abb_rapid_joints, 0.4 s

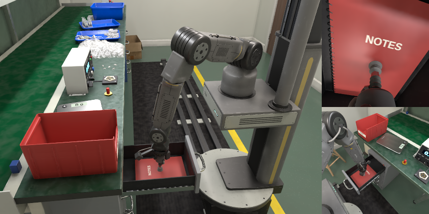R joints -36 67 -10 106 52 12 -48, 420 179 14, 0 0 -100, 47 -88 0, 0. Torso joints 357. Base. Camera 505 952 801, -10 -85 -52, -99 11 0
MoveAbsJ [-35.6,66.5,-9.9,106.4,52.3,11.8,-48.2], vmax, fine, tool0;
g_MoveTo 0.0;
Set_torso [357.5];
Set_base [0.0,0.0,0.0];

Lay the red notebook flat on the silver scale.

MoveAbsJ [-35.9,65.2,-10.3,107.4,52.0,12.1,-48.0], vmax, fine, tool0;
Set_base [0.0,0.2,0.0];
